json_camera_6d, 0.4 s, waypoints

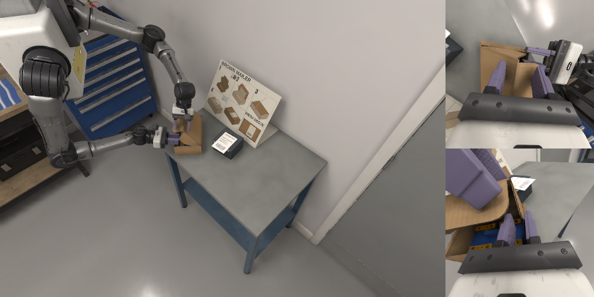R -225 -46 1278, 99 9 13, 0 81 -58, 20. L -193 -105 1247, -14 86 50, -98 -7 -16, 49. Base. Camera 1949, -1 -61 -79
{"right": {"position": [-0.225, -0.046, 1.278], "rotation": [0.161, -0.572, -0.804, -0.001, 0.815, -0.580], "gripper": 0.020}, "left": {"position": [-0.193, -0.105, 1.247], "rotation": [0.100, 0.512, -0.853, -0.984, -0.073, -0.160], "gripper": 0.049}, "base": [0.000, 0.000, 0.000]}

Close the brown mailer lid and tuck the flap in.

{"right": {"position": [-0.240, -0.026, 1.248], "rotation": [0.365, -0.519, -0.773, 0.052, 0.840, -0.540], "gripper": 0.020}, "left": {"position": [-0.194, -0.104, 1.247], "rotation": [0.102, 0.512, -0.853, -0.984, -0.074, -0.162], "gripper": 0.049}, "base": [0.000, 0.000, 0.000]}
